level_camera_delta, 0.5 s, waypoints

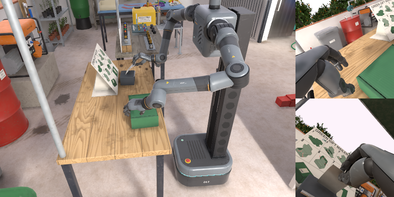R -126 699 1555, -80 60 0, -60 -80 1, 0, tips 18 37 124, 24 52 124, 6 51 122, -14 59 121. L -89 695 926, -11 92 38, 96 20 -21, 47, tips 17 -15 124, 26 -78 125, 6 -79 125, -15 -78 121. Base. Camera 1655, -2 55 83, 100 3 0

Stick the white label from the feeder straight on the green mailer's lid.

R510465495500498500500t500502499i500498499m500499500r500500500 L500500500500500500499t500500500i500500500m500500499r500500500 B500500500
